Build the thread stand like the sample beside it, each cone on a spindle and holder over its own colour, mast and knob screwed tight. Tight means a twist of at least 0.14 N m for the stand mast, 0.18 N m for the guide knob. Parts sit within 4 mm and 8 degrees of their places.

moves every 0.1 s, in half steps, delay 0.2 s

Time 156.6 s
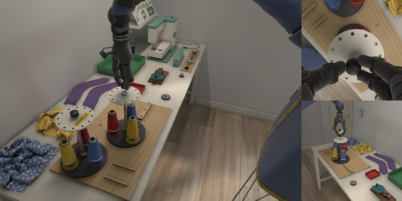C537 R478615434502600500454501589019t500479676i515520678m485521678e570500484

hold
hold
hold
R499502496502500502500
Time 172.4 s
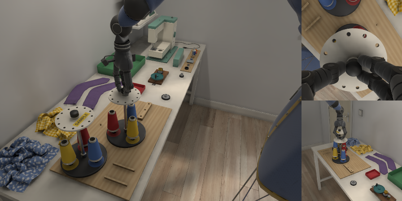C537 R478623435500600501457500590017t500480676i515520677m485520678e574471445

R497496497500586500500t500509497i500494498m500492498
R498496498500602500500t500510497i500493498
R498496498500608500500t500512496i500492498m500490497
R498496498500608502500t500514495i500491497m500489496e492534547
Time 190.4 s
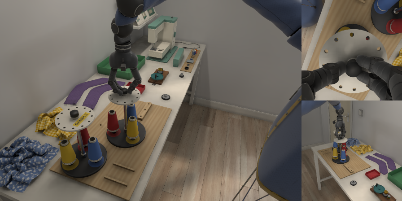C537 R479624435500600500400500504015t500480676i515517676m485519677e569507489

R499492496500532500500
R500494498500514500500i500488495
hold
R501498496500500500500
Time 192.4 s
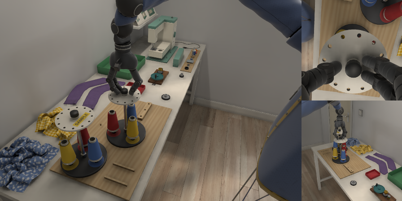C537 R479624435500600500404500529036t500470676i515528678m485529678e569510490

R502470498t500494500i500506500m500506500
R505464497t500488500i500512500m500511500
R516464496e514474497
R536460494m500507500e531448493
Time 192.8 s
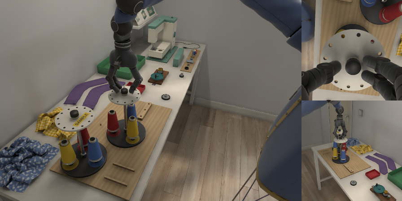C537 R479621435500600500404500529038t500469676i515529678m485530678e569509490

R557452491e545440500
R575442487500502500500e555450514
R583436485e557462526
R579442486500502498500e553468525
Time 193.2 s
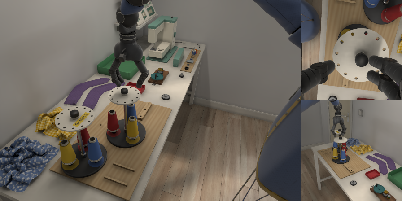C537 R485613434500600501404499529059t500458676i515540678m485540678e576499489

R569450486500502498500e545474518
R551464488e534484513
R533478490e521492510
R515490494
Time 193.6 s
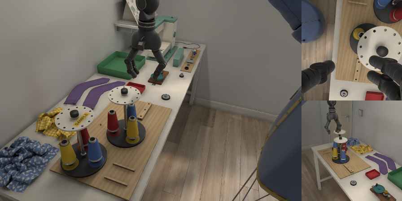C537 R501602432499600501405499530060t500458676i515540678m485540678e588491494

hold
R501498496
hold
hold
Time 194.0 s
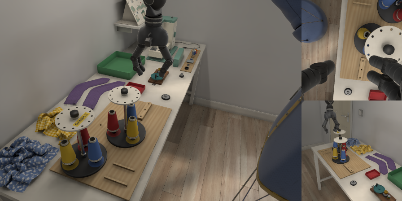C537 R506599431500600500405500530060t500458676i515540678m485540678e591490495

hold
hold
hold
hold
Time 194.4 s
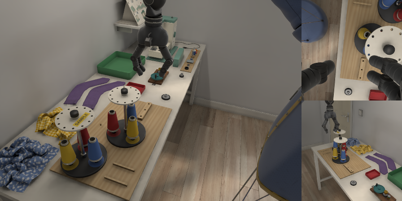C537 R506599431500600500405500530060t500458676i515540678m485540678e591489495

hold
hold
hold
hold
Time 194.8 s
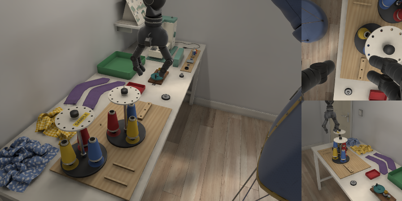C537 R506599431500600500405500530060t500458676i515540678m485540678e591490495

done
